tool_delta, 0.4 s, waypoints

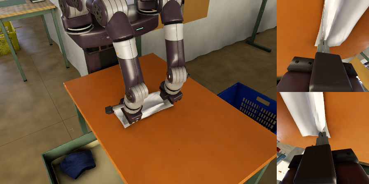R -70 658 643, -23 92 31, 49 38 -79, 2. L 113 656 757, -7 92 38, -53 -36 77, 2. Base. Camera 1481, -2 62 79, 100 3 0

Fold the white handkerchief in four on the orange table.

R500504501500500500501 L500496501500500500502 B500500500
